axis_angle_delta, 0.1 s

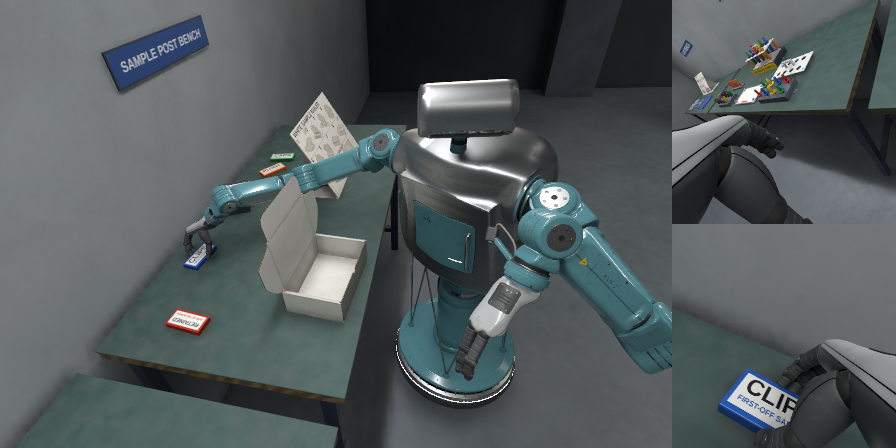R 658 -580 818, 31 15 -94, 45 -89 0, 50, tips 15 14 124, 21 79 125, 4 80 125. L 477 302 1023, 0 0 -100, -100 0 0, 96, tips 16 12 123, 21 -106 124, 4 -106 126. Base. Camera 874 456 1604, -48 -63 -61, -74 66 -10

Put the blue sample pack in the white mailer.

right position: 0.0 0.1 0.5; rotation: 0.66 0.73 0.20 0.4; gripper: 3.5; thumb: 0.2 2.1 -0.4; index: -0.1 -1.5 -0.3; middle: 0.0 -0.5 -0.1
left position: 0.0 0.0 0.0; thumb: 0.0 0.0 0.0; index: -0.1 0.0 0.0; middle: 0.0 0.0 0.0
